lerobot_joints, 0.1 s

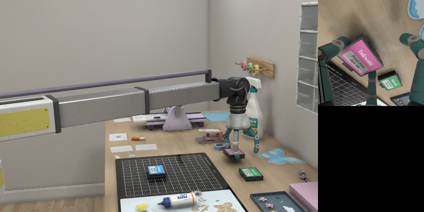R joints 68 266 266 -4 -90 82, 400 -907 39, -6 -3 -100, -87 -49 7, 95, tips 0 -53 148, 55 32 147, -42 28 148. Torso joints 554. Camera -967 -440 548, 97 -12 -22, -13 -99 -3
{"j1.pos": 67.9, "j2.pos": 266.1, "j3.pos": 266.1, "j4.pos": -4.0, "j5.pos": -90.0, "j6.pos": 82.5, "grip.pos": 67, "thumb_x.pos": 0.0, "thumb_y.pos": -52.9, "thumb_z.pos": 147.6, "index_x.pos": 55.4, "index_y.pos": 32.2, "index_z.pos": 147.2, "middle_x.pos": -41.9, "middle_y.pos": 27.5, "middle_z.pos": 148.0, "t1.pos": 554.4}

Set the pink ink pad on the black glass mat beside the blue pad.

{"j1.pos": 67.8, "j2.pos": 265.9, "j3.pos": 265.9, "j4.pos": -4.2, "j5.pos": -89.9, "j6.pos": 82.5, "grip.pos": 57, "thumb_x.pos": 0.0, "thumb_y.pos": -42.2, "thumb_z.pos": 146.6, "index_x.pos": 55.6, "index_y.pos": 32.4, "index_z.pos": 147.1, "middle_x.pos": -32.7, "middle_y.pos": 13.7, "middle_z.pos": 146.1, "t1.pos": 569.8}
